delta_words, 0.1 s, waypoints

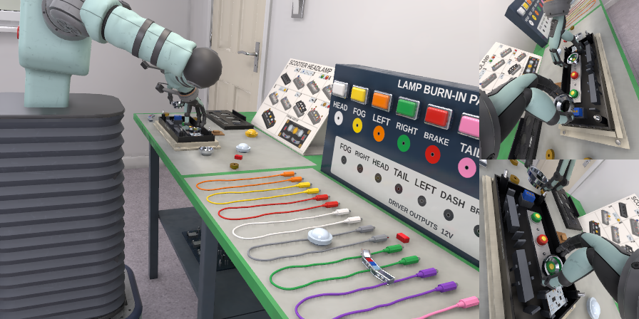R -127 330 1323, 0 100 0, 50 0 87, 55, tips 13 5 105, 18 73 105, 3 73 105. L -205 285 1471, 0 100 0, -85 0 53, 38, tips 13 -14 105, 18 -64 105, 3 -66 105. Base. Camera 381, 2 31 95, 100 -7 0

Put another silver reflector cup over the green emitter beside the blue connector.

R up 23 near 10 tipaway 0 open 1t500500500i500501500m500500500 L right 22 down 13 near 22 ccw 5 close 14t501483497i499511498m500507499 B500500500
